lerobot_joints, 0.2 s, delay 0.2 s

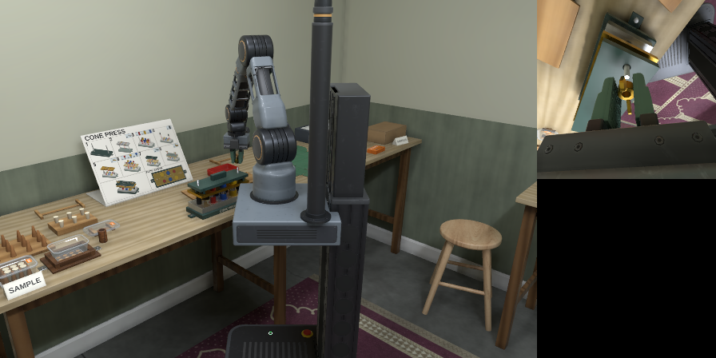R joints 68 23 121 0 36 30, 208 -356 174, 0 0 -100, -99 14 0, 18. Torso joints 547. Base. Camera 59 1339 733, 1 -93 -35, -100 -1 -1
{"j1.pos": 67.5, "j2.pos": 22.7, "j3.pos": 120.6, "j4.pos": 0.1, "j5.pos": 36.5, "j6.pos": 30.2, "grip.pos": 19, "t1.pos": 547.4, "forward.pos": 0.0, "left.pos": 0.0, "turn_left.pos": 0.0}

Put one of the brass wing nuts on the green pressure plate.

{"j1.pos": 67.5, "j2.pos": 23.8, "j3.pos": 120.7, "j4.pos": 0.1, "j5.pos": 35.2, "j6.pos": 30.2, "grip.pos": 0, "t1.pos": 547.4, "forward.pos": -0.3, "left.pos": 0.0, "turn_left.pos": 0.0}
